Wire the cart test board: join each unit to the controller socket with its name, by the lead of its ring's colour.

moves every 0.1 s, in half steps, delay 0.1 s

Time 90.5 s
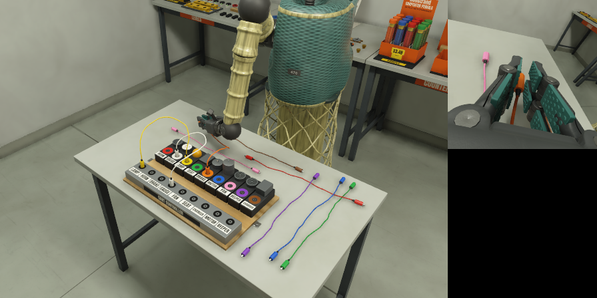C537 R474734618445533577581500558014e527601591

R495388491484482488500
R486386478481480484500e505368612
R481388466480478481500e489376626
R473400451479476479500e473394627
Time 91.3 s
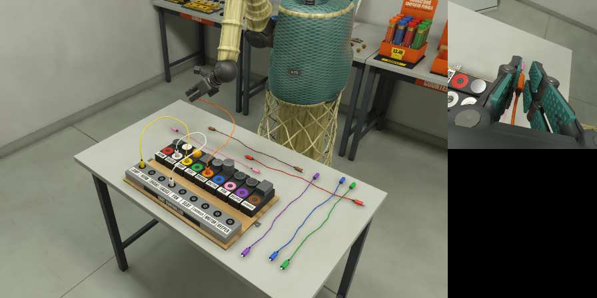C537 R465692600441569541556499583014e521553638

R446480406481468466500
R444490406484466465500
R442494405485466463500
R445498404487468463500
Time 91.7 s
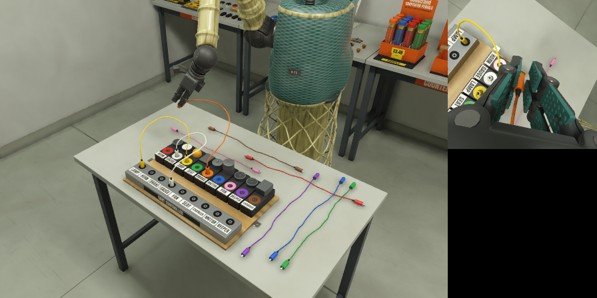C537 R454687580454587518534498594014e496553654

R443502403490468462500
R443506403492468462500
R442508400494470463500
R442516400495472464500
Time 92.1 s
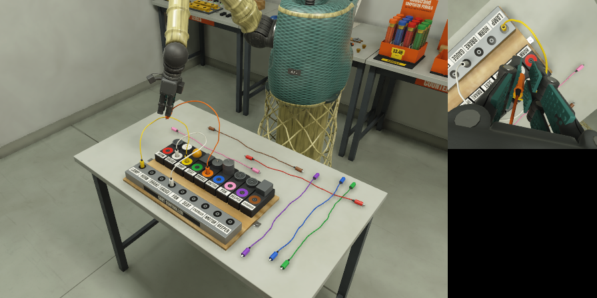C537 R441686558477597504510498599014e467567660

R446524402497472465500
R449534404501474467500
R453544410502476470500e465608418
R462562419503478472500e482606409
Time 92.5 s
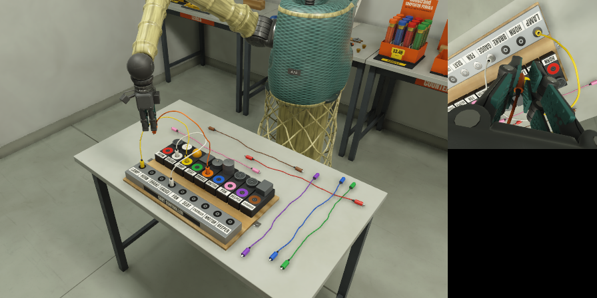C537 R429691538502600502489498599014e449591650

R470580430504478473500e489616410
R478602449505478476500e489622419
R487620471505480476500e489620437
R504628491505484480500e482614460
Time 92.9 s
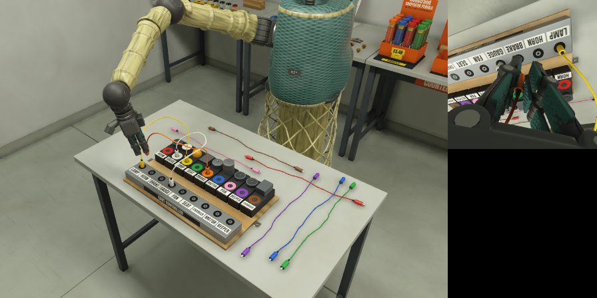C537 R423708525521597508473498596014e446615632

R521622503504490488500e473600487
R537594511503496495500e478560505
R549554518
R546520516
